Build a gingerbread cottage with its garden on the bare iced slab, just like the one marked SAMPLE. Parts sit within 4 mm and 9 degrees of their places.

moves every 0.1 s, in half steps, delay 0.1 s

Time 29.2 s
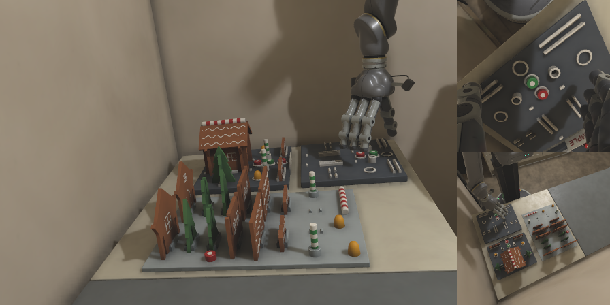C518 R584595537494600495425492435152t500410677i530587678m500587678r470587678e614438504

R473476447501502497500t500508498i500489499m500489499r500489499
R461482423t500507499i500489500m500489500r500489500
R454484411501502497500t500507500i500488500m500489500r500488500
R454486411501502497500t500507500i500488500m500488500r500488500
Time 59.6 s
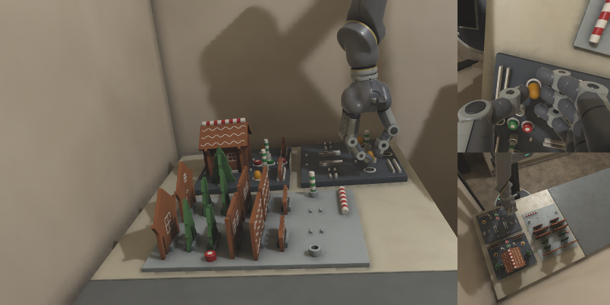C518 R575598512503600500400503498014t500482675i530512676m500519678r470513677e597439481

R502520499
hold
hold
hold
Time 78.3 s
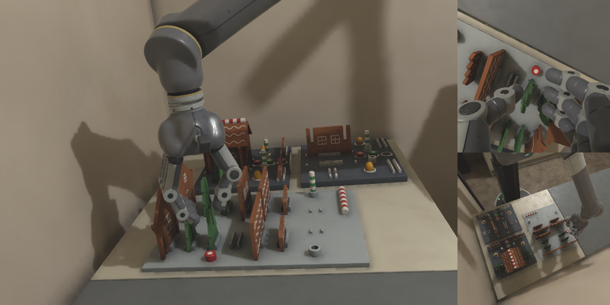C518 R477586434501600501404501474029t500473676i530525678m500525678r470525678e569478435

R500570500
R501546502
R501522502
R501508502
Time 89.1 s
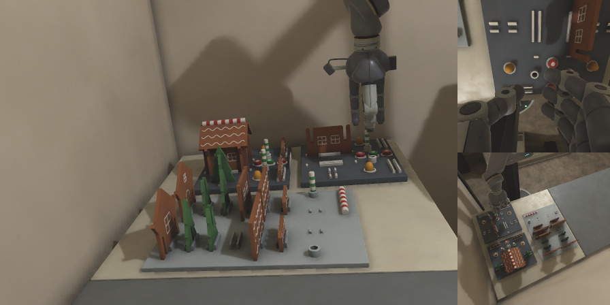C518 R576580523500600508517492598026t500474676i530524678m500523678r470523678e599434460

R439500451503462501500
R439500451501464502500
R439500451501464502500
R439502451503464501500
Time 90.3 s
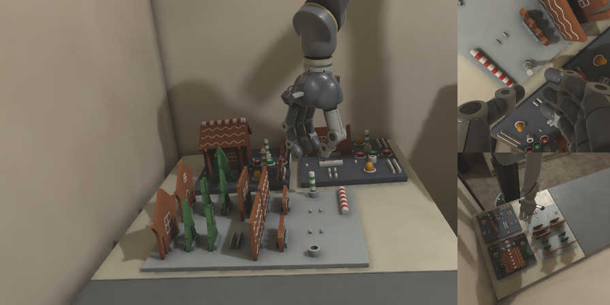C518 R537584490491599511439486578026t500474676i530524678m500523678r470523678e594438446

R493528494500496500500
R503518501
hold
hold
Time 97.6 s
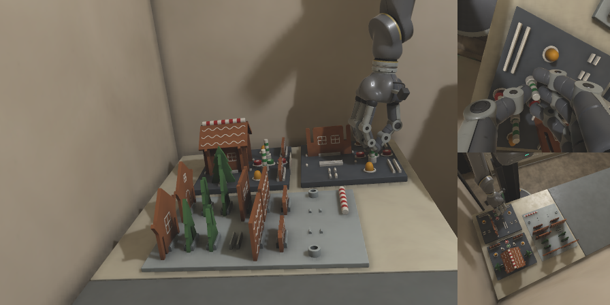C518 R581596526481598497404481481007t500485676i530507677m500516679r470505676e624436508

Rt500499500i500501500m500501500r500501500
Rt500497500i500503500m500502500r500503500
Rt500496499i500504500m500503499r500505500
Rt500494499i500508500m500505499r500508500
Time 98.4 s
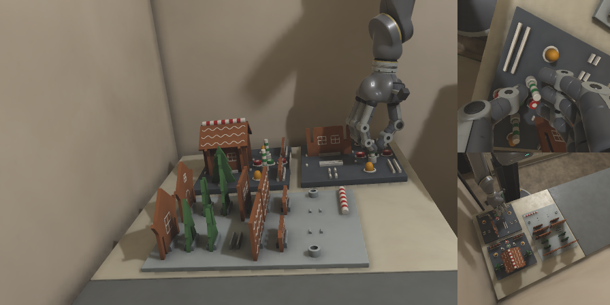C518 R581596526481598497404481481019t500479676i530517677m500521678r470516677e624436508

Rr500502501
Rm500499500
R500496500
R500484500
R496468497
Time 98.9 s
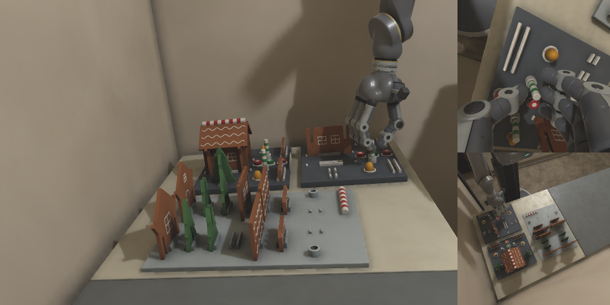C518 R581595526481598497404481481017t500479676i530519678m500519678r470519678e624436508

R485448487502502499500
R470442474504504498500
R450458460508504498500
R436478448510506498500e464488433
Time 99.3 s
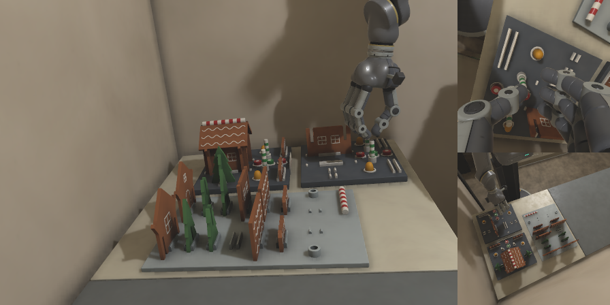C518 R577585523481598500403482483017t500479676i530519678m500519678r470519678e624429496

R431486447510506498500e461494441
R434488449510506498500e460498439
R436488448508506498500e459500437
R433488448509508500500e462502438
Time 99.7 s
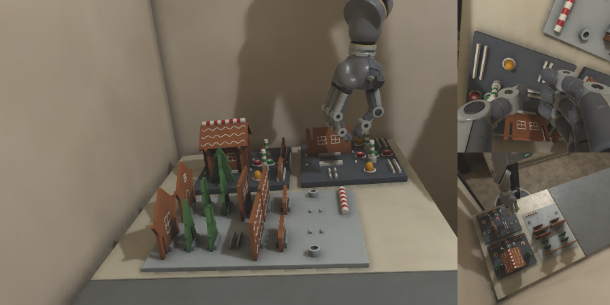C518 R562581511483598508402485485017t500479676i530519678m500519678r470519678e616427482

R431490448511508499500e465506439
R427490444511508499500e463510436
R422488437511508499500e463514436
R417490433513508498500e459518433
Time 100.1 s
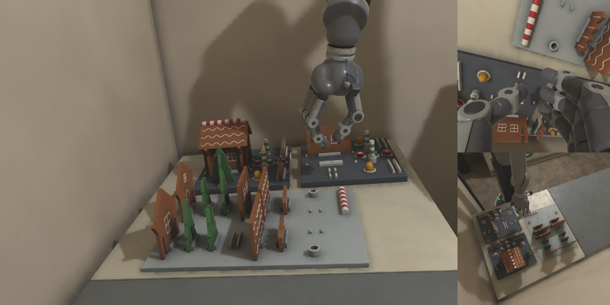C518 R546579499485597516401486490017t500479676i530519678m500519678r470519678e608429468

R416492434513508498500
R414492435513508500500
R416494434513508500500
R416496434513508500500
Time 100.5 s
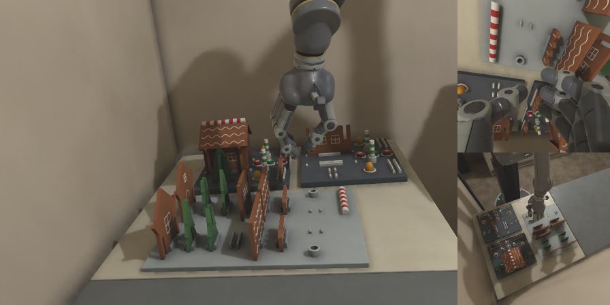C518 R525577482487595528401488496017t500479676i530519678m500519678r470519678e597436449

R416498436512508501500
R416500436512508501500
R416502434513506500500
R415506432514506502500
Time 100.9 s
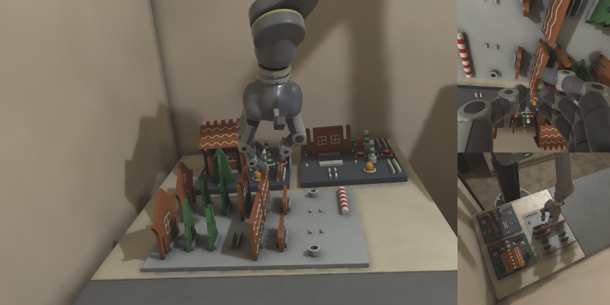C518 R509576469489593536401488500017t500479676i530519678m500519678r470519678e590444438

R414506435512508503500
R416506436512508503500
R415506436514506502500
R426514442512504501500
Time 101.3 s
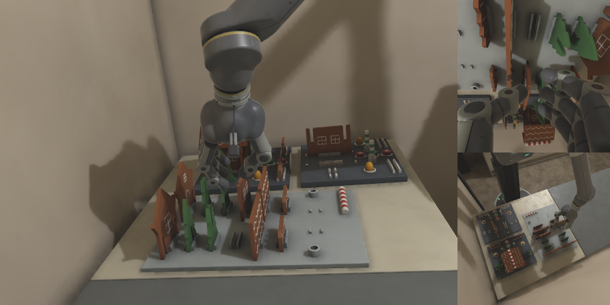C518 R490578455491588546401487505017t500479676i530519678m500519678r470519678e581460426

R438524454508504503500
R463530473505502502500
R487530491
R497520499
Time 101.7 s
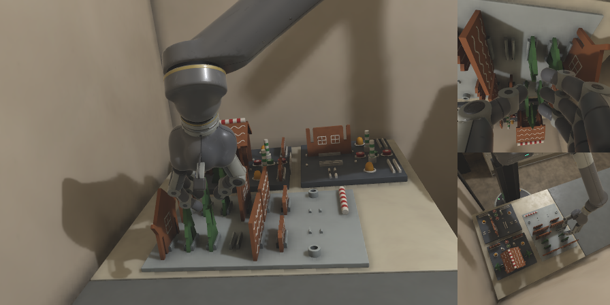C518 R480583446492585552401487507017t500479676i530519678m500519678r470519678e573479420

R501508502499500503500
hold
R500498500
hold
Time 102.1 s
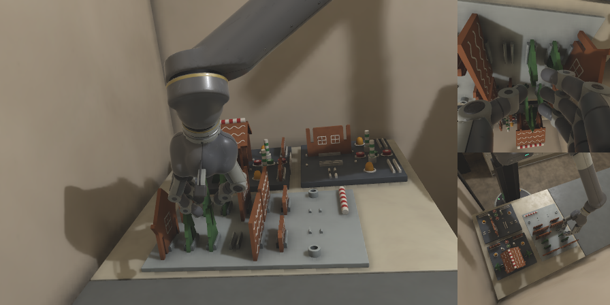C518 R479585446491585551401486507017t500479676i530519678m500519678r470519678e573481420

hold
R496518502t500501500
R495534504t500504499i500499500m500498500r500498500
R497536504t500502500i500498500
R498526501t500502499i500499500
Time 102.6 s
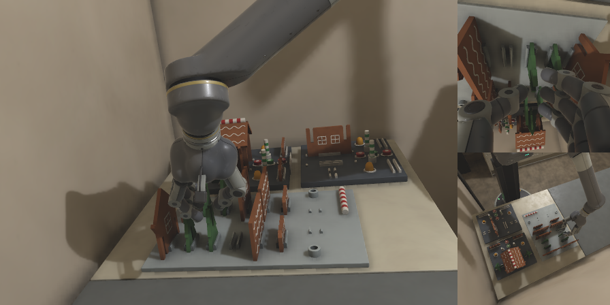C518 R479589446491585551401486507016t500480676i530519678m500519678r470519678e572484420

R500514500t500500501i500499500
hold
hold
hold
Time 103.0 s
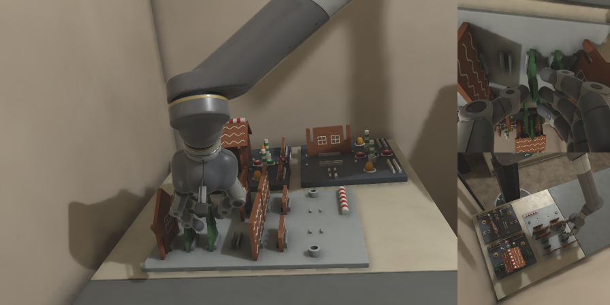C518 R479593446491585551401486507013t500481676i530517678m500517678r470517678e571486420

Rt500505500i500497501m500496500r500496500
Rt500506499i500496500m500495500r500495500
Ri500496500m500495500r500495500
Rt500506500i500495500m500495500r500495500
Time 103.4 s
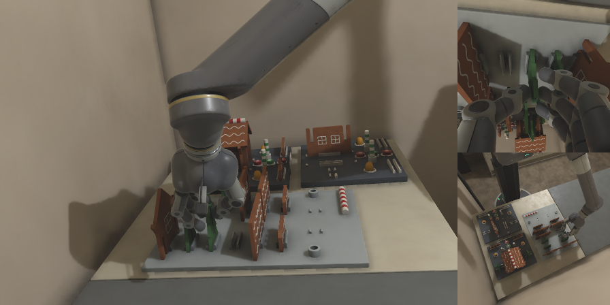C518 R479593446491585551401486507006t500485676i530515678m500514678r470514678e571486420

Ri500495500m500495500r500495500
Rt500499500i500495500m500500499r500495500
Rt500501499i500498500m500498499r500499500
Rt500504498i500499499m500496498r500500499
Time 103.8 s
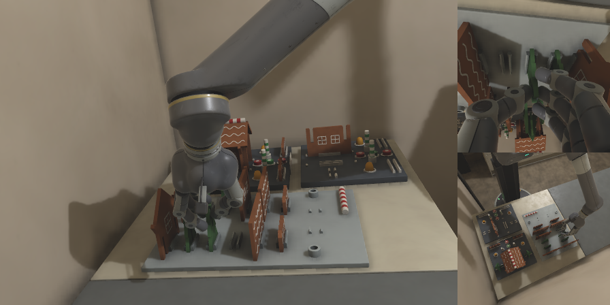C518 R479592446491585551401486507004t500486677i530510678m500513679r470508678e571486420

Rt500508497i500499499m500495499r500499499
hold
R500496500
R500484500t500505498i500498499m500494498
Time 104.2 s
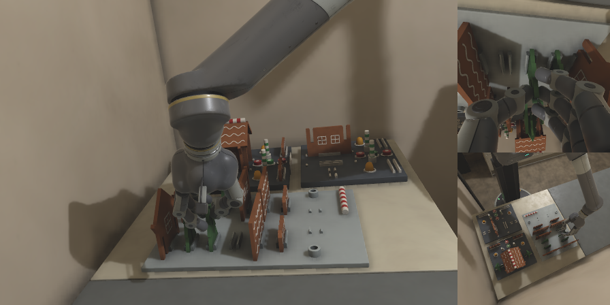C518 R479592446491585551401486507002t500488676i530510678m500513679r470508677e571486420

R500468500
R500450500
R502434504
R511420515
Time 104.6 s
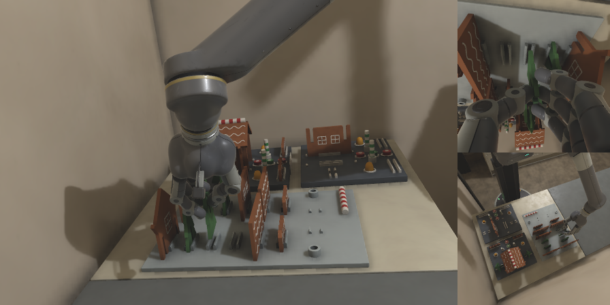C518 R479584446491585551401485507002t500488676i530510677m500513679r470507677e572482421

R523414531
R540432556
R553460579
R560480589
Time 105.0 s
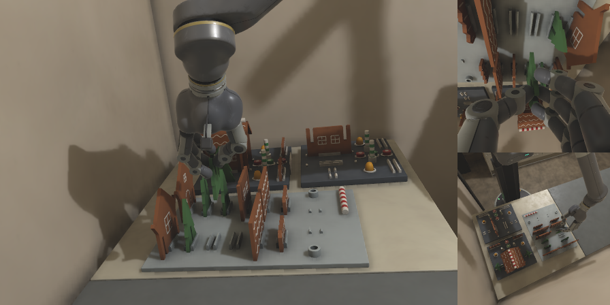C518 R485568456491585551401485507002t500488675i530509677m500513679r470507677e578466423

R562486590t500505498
R565488591
R562490590m500493497
R562492590
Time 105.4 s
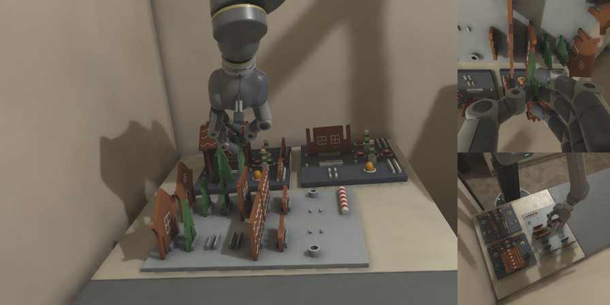C518 R499565476491585551401485507002t500489675i530509677m500513679r470507677e585452430

R562492590
R562492590
R562492590499498498500
R562494590
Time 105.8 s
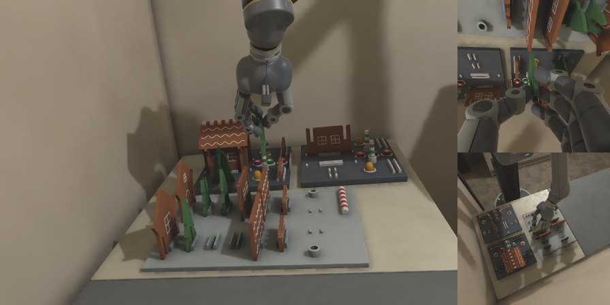C518 R514563499491586551401486506001t500489675i530509677m500513679r470507677e593441440

R563496592i500499499r500499499
R562498590
R562498590i500499500
R562500590
